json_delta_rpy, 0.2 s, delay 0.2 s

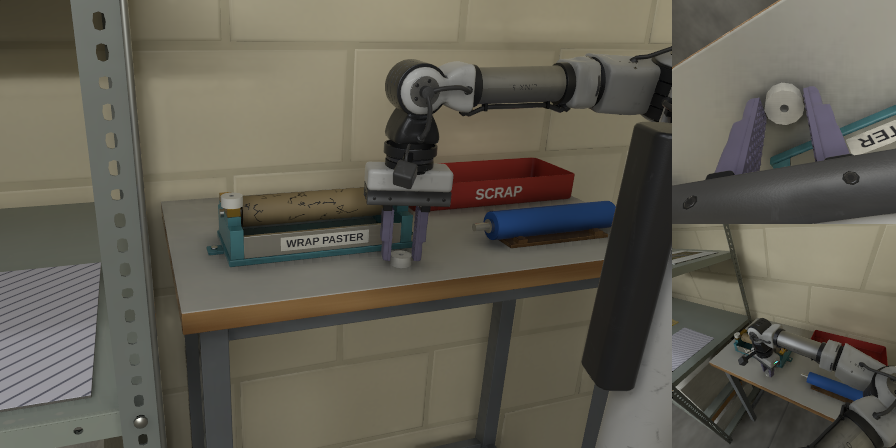R 545 263 20, -1 2 -100, -2 100 2, 31. Camera -228 385 350, 94 -4 -35, -3 -100 3

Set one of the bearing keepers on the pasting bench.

{"arm": {"position": {"x": 0.0, "y": 0.0, "z": 5.9}, "grip": 0.41}}
